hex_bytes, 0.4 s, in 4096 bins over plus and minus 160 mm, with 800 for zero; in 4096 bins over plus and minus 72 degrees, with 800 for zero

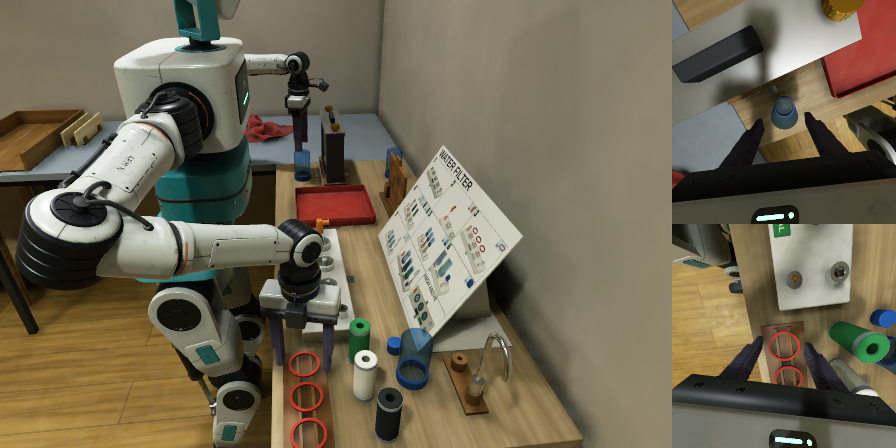R -57 621 538, 0 100 0, 99 0 -15, 76. L -116 517 1374, 0 100 0, -15 0 -99, 76. Base. Camera 648, 0 52 85, 100 0 0

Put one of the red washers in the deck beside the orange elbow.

8008008008008008009AF800800800800800800685800800800
